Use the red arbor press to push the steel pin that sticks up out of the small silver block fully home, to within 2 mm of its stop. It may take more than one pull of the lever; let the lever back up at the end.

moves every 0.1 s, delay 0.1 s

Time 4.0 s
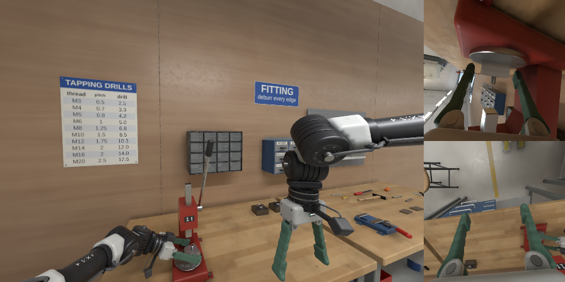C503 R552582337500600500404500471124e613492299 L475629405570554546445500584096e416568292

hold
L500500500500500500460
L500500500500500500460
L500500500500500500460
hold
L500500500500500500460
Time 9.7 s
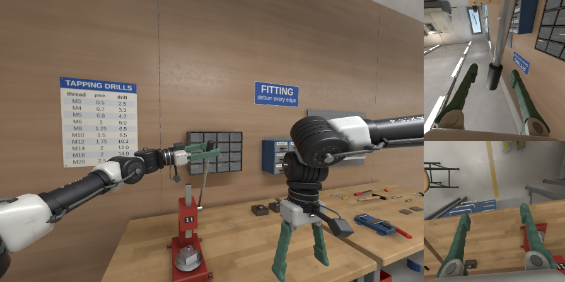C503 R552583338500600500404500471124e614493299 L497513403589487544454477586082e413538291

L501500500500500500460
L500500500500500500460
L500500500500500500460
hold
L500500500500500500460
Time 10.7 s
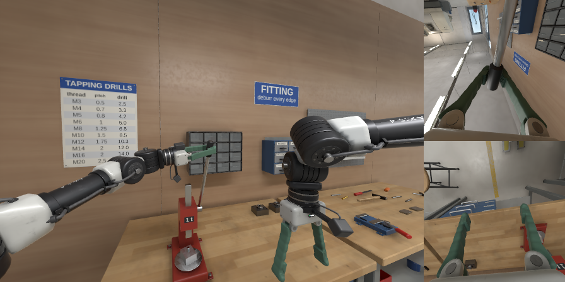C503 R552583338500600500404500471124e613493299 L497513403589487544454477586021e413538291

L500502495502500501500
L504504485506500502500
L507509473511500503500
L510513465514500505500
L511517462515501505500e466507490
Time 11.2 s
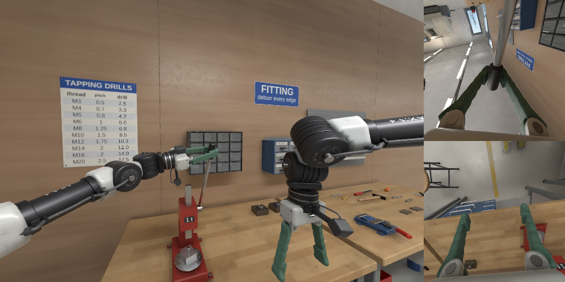C503 R552583338500600500404500471124e614493299 L501516393589485544454462580021e400542288

L512521460516502505500
L512524460517502506500
L511528461517501506500
L511531463517501506500
L510533465517501506500e488510495
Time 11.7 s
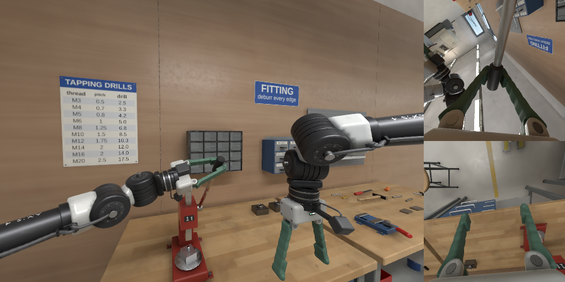C503 R552582337500600500404500471124e614492299 L507528372590481538459434563020e387546283

L510536468517501506500e491510496
L509538470517501506500e493513497
L508540473517501506500e495515498
L507542475516501506500e497516499
L507544478516501506500e500517500
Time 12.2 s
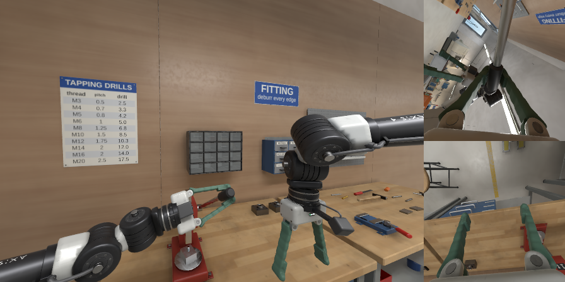C503 R552582337500600500404500471124e613492299 L512548356593479531468413537020e383553282

L506546481517501506500e501518500
L505547484517501506500e504519501
L504548487517500506500e506519502
L503548491516500506500e507519502
L502546494515500506500e508519502
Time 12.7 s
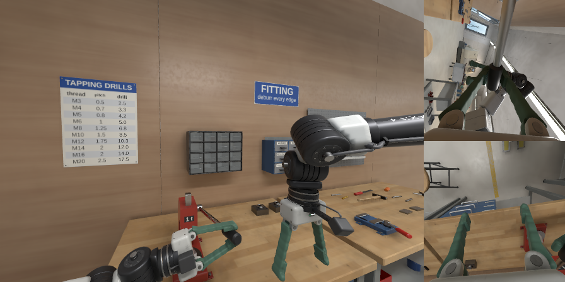C503 R552582337500600500404500471124e613492299 L514572348595479524478403505020e385564282

L501543497514500505500e509518502
L500541499513500505500e511516503
L500538501512500505500
L499536503511500505500
L499542505511500506500
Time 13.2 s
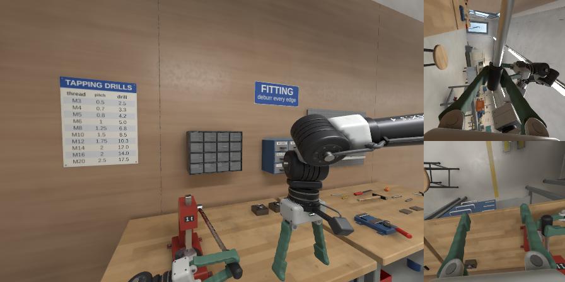C503 R552582338500600500404500471124e613492299 L514590348596480518484403481020e391573284

L498542506511500506500
L498539507510499505500
L498536508508499505500
L498533508507499505500
L498529508506499504500
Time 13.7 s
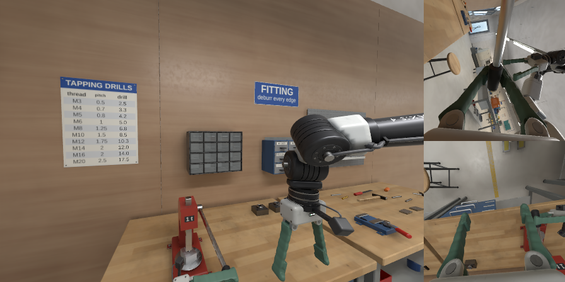C503 R552582338500600500404500471124e614493300 L514604351597483515489408463020e397581284

L498525508505499504500
L498522507503499503500
L498518506502499503500
hold
hold
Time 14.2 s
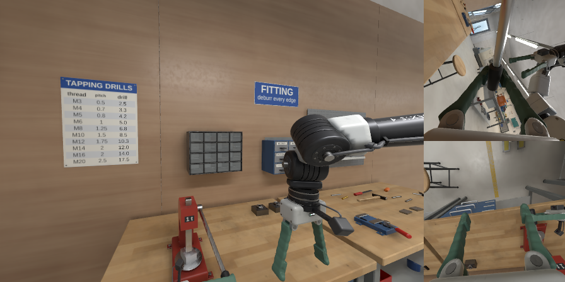C503 R552582338500600500404500471124e614493300 L513608352598484513491410457020e400584285

hold
L500499500495499501506
L501484496489499499500e486481501
L502468492484500497500e482474501
L502458492482500495500e481473499
L501455494482500495500
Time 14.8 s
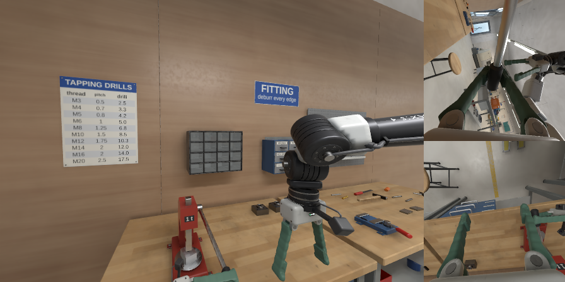C503 R552582337500600500404500471124e614492299 L514598349597483518488404474021e392574284

L501454497483501495500
L500455501483501495500
L498454503483501495500e489479498
L497454507482501495500e491479498
L496455510482501494500e491480497
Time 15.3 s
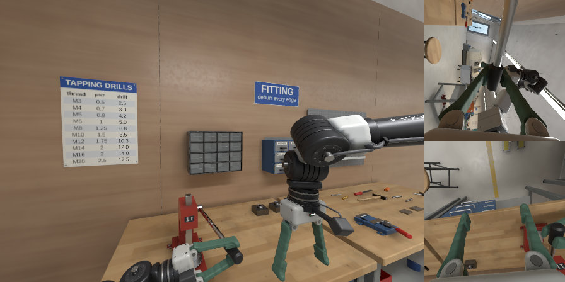C503 R552582337500600500404500471124e613492299 L514572348595480524478403506021e385562282

L495456513483500494500e494482498
L494457516483500494500e496482499
L493458519482500494500
L492459522482500495500
L491460525483500495500
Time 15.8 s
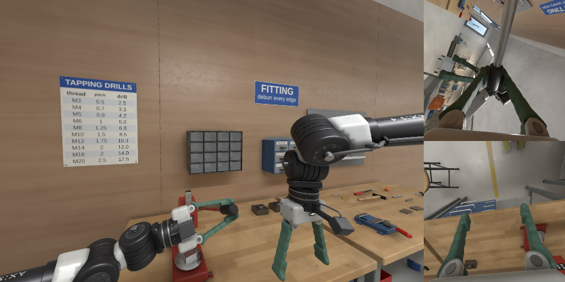C503 R552582337500600500404500471124e613492299 L512548357593480531468413538020e383552282

L490462527483500494500
L489465530482500494500e506486502
L489467532482500494500e510486504
L488469534482500494500e514489506
L487471536483499494500e515490506
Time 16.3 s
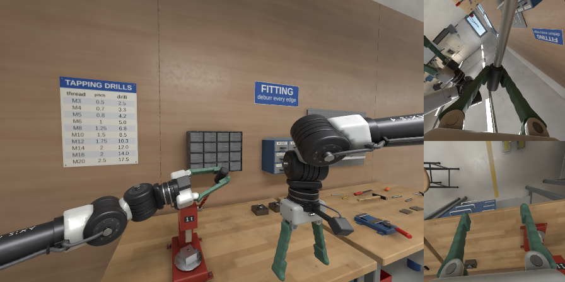C503 R552582337500600500404500471124e613492299 L507528372591482536461434565020e388544284

L486474539483499494500
L486477540482499494500
L485480540483499494500
L486484538484499494500
L488488532487499495500
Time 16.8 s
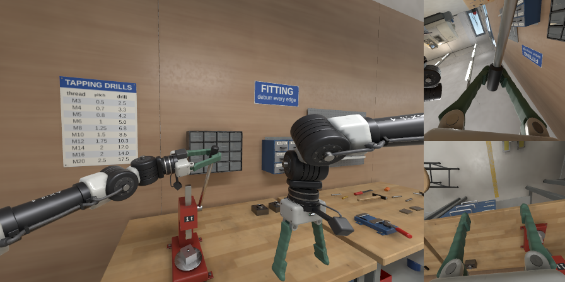C503 R552582337500600500404500471124e613492299 L501516393590486542456463582020e403539289

L490492523490499496500
L493495513
hold
hold
L497499499500499500500
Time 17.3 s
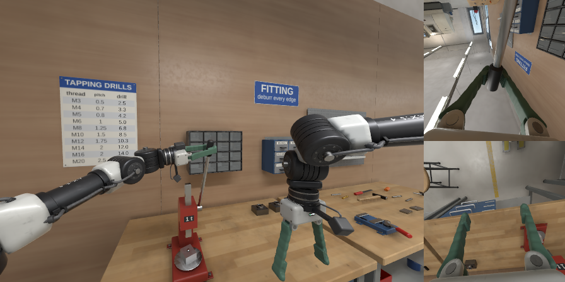C503 R552582337500600500404500471124e613492299 L498513402589487544455475585020e412538290

hold
hold
L497498501499500499540
L495498502499500499540
L490499498499499499540
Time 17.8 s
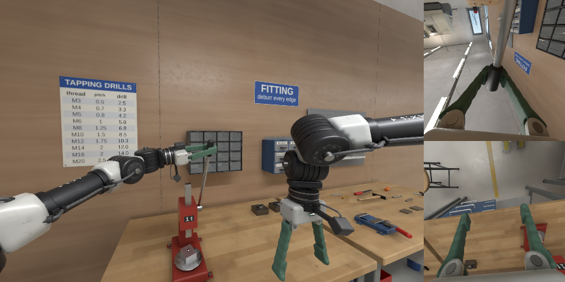C503 R552582337500600500404500471124e613492299 L498513402589488544454475586020e412538290

L483501492499499499540
L475503486500500500540
L471504481500501500540
L471504474500501500531e452503482
L474504469e452502478
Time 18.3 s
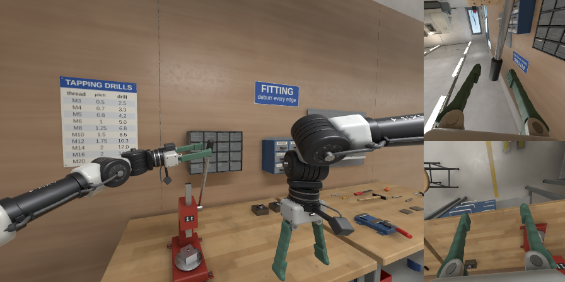C503 R552582337500600500404500471124e614492299 L487514395589487545453476585081e392540285

L483503469
L493502475
L499502486
hold
hold
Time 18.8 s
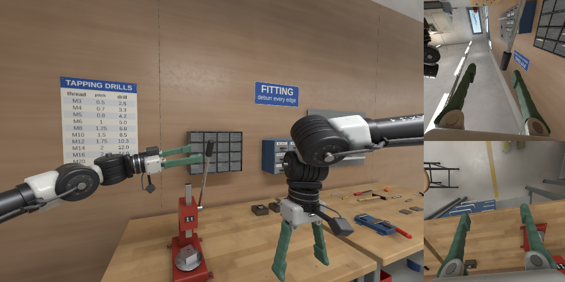C503 R552583338500600500404500471124e613493299 L480516383589487545454476585090e379541278

hold
hold
hold
L500500500
hold
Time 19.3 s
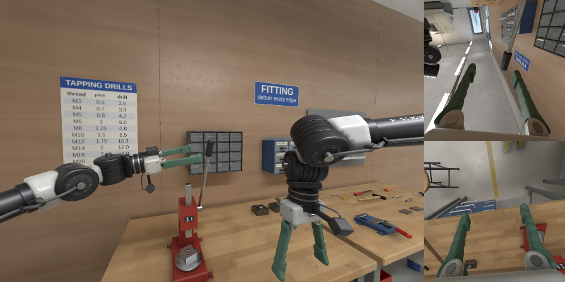C503 R552583338500600500404500471124e613492299 L480516383589488544454476586090e379541278

hold
L500500500
hold
hold
hold
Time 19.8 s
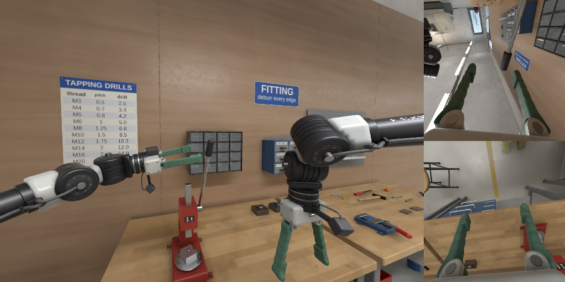C503 R552583338500600500404500471124e614493299 L480516383589488544454476586090e379541278

hold
hold
hold
hold
hold
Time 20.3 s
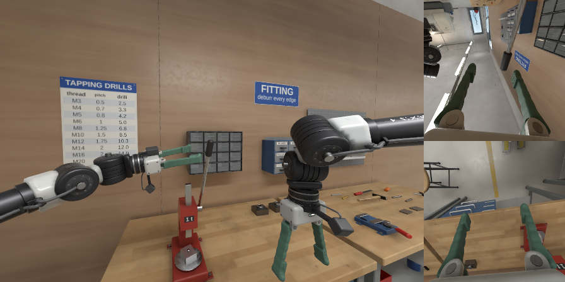C503 R552583338500600500404500471124e613493299 L480516383589488544454476586090e379541278

done
